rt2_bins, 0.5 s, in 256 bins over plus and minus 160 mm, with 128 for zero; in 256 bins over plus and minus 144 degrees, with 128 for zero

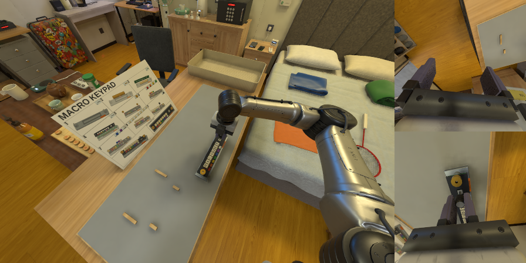R 457 -292 94, 0 0 -100, -85 -53 0, 18. L 351 408 337, 0 0 -100, 0 -100 0, 94. Base. Head -30 54. Camera 223 -36 570, 51 -29 -81, -50 -87 0

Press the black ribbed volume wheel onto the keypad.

0 127 129 124 128 128 128 255 128 128 128 128 128 128 0 128 128 128 128 128
